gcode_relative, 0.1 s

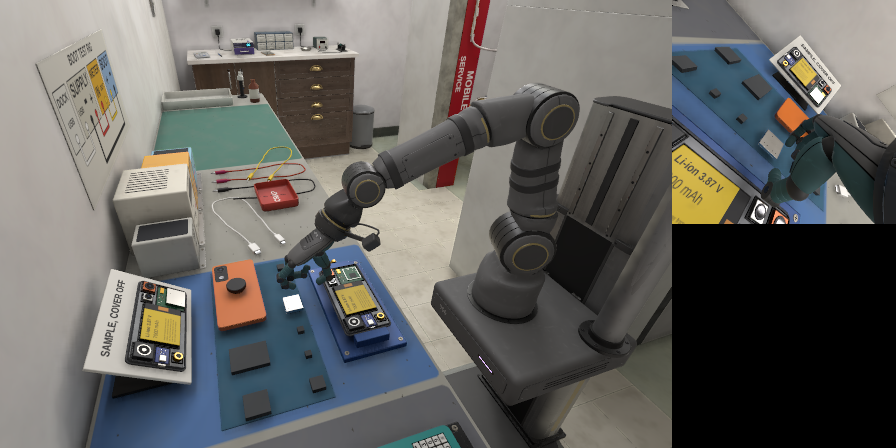R 502 -34 36, 0 0 -100, 100 -4 0, 22, tips 14 15 91, 14 64 92, 6 36 62. Base. Camera 616 469 503, -27 -80 -54, -95 32 1

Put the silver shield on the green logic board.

G91 G1 X3.5 Y0.6 Z-3.8 A-0.1 B-0.4 C0.3 S23.2
